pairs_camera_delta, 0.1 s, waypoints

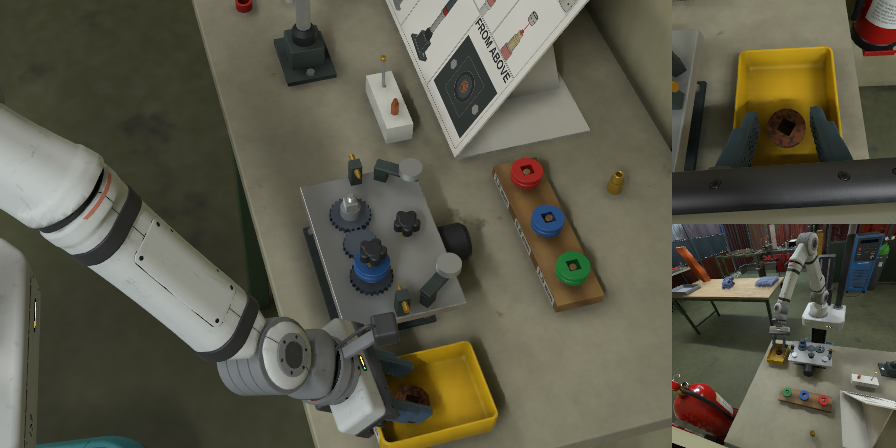R 80 180 1144, 66 25 71, 31 77 -56, 47. Camera 1072, 0 -59 -81

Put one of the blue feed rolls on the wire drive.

position x=+23 y=-56 z=-25 rotation rx=-0.5 ry=-4.6 rz=-5.2 grip=+3
